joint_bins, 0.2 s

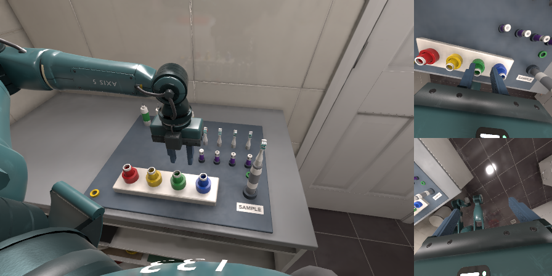R joints -19 137 37 102 -45 89 -145, 394 -271 341, 0 0 -100, 0 -100 0, 110. L joints 108 65 -111 126 -87 81 -100, 361 257 113, 0 0 -100, 35 -94 0, 35. Torso joints 350. Base. Head 29 42. Camera 102 40 485, 65 36 -67, 48 -88 0

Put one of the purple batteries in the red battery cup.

128 128 128 128 128 128 128 255 125 110 128 96 134 124 113 68 128 128 128 128 128 128
